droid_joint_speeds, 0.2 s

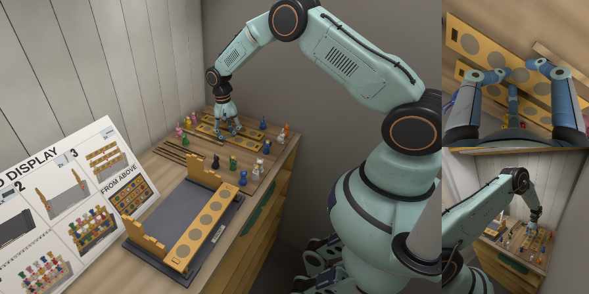R joints 11 53 79 -2 54 -10, 528 -121 32, -20 0 -98, 98 -1 -20, 38, tips 0 -16 142, 30 10 147, -31 11 147. Torso joints 309. Base. Camera 118 630 643, 40 -67 -62, -86 -51 0

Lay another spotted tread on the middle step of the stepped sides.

[0.00, -0.18, 0.05, 0.00, 0.13, -0.01, 0.84, 0.000, 0.000, 0.000, 0.000, 0.000, 0.000, 0.000, 0.000, 0.000, 0.001, 0.000, 0.000, 0.00]
